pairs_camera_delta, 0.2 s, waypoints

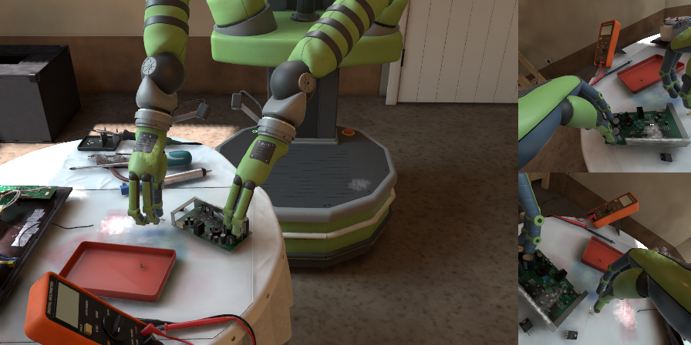R -187 73 980, 0 87 50, -29 47 -83, 13, tips 15 27 147, 23 55 143, 6 56 143. L -34 81 940, -22 84 49, 26 -44 86, 24, tips 15 -19 147, 24 -55 146, 6 -61 143. Camera 604, -2 -85 -52

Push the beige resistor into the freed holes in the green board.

R: position x=+2 y=-5 z=+4 rotation rx=+0.4 ry=-4.9 rz=-3.4 grip=-4 thumb thumb_x=+0 thumb_y=+4 thumb_z=+0 index index_x=+0 index_y=-3 index_z=+0 middle middle_x=+0 middle_y=-1 middle_z=+0 | L: position x=+8 y=+2 z=-6 rotation rx=+0.0 ry=-0.1 rz=+0.1 grip=-16 thumb thumb_x=+6 thumb_y=-38 thumb_z=-3 index index_x=-7 index_y=+32 index_z=-17 middle middle_x=+0 middle_y=+13 middle_z=-6
